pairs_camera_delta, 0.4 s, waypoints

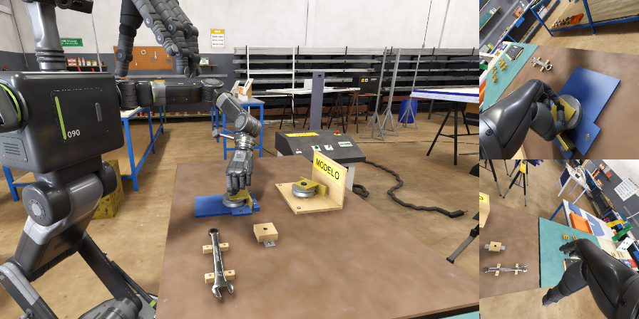R -116 -127 351, 1 95 32, 94 10 -33, 96, tips 15 -12 123, 21 106 124, 4 106 125, -13 107 122, -28 104 102. L -14 107 801, 1 95 32, 26 -32 91, 5, tips 18 -32 107, 18 -60 108, 7 -45 63, -10 -43 56, -22 -42 51. Base. Camera 394, -1 -95 -32

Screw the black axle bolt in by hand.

R: position x=+0 y=+0 z=+0 | L: position x=-2 y=+2 z=-2 rotation rx=+0.2 ry=+48.1 rz=+16.4 grip=-5 thumb thumb_x=+0 thumb_y=-11 thumb_z=-6 index index_x=+2 index_y=+12 index_z=-6 middle middle_x=+0 middle_y=+0 middle_z=+0 ring ring_x=+0 ring_y=+0 ring_z=+1 little little_x=+0 little_y=+0 little_z=+1 | base forward=+0 left=+0 turn_left=+0.0
